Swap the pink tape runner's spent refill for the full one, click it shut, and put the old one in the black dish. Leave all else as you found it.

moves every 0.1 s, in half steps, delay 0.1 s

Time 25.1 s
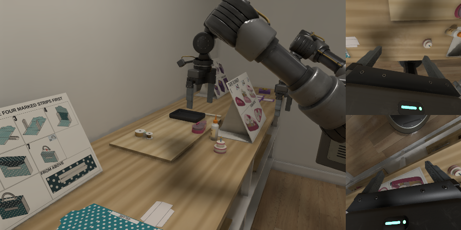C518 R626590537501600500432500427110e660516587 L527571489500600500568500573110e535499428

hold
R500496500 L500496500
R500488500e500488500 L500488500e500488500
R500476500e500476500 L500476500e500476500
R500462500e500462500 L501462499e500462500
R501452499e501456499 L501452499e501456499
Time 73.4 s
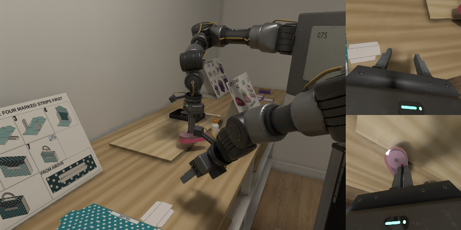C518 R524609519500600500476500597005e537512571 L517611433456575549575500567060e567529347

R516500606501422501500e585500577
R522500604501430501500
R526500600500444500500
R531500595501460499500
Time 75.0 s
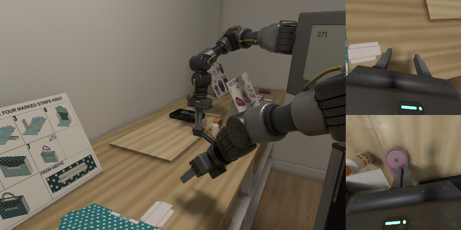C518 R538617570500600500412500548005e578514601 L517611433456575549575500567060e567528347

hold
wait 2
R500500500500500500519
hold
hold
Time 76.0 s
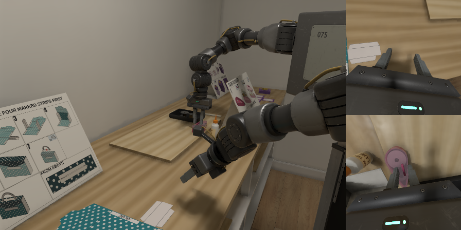C518 R538616570500600500412500548024e578514601 L517611433456575549575500567060e567528347

R481436507
R462428515
R436428526
R420430532
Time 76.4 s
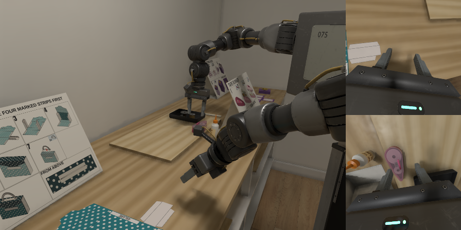C518 R533604572500600500412500548060e581514602 L517611433456575549575500567060e567528347

R420440532
R439452526
R466474514
hold
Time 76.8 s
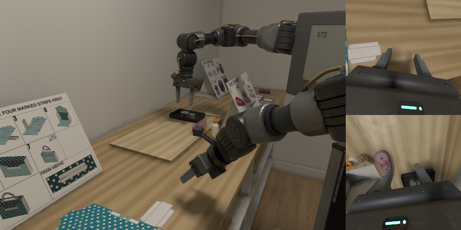C518 R519593577500600500412500548060e574511599 L517611433456575549575500567060e567528347

R499498501
hold
hold
hold
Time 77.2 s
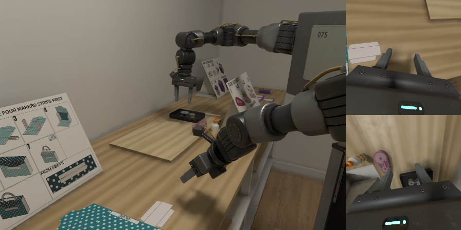C518 R518592577500600500412500548060e572511598 L517611433456575549575500567060e567528347

hold
hold
hold
hold
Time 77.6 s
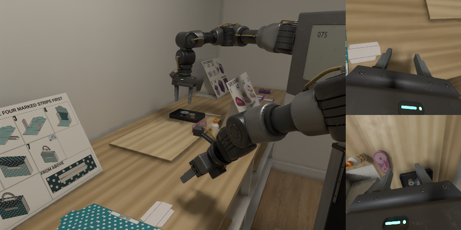C518 R518592577500600500412500548060e572511598 L517611433456575549575500567060e567528347

done
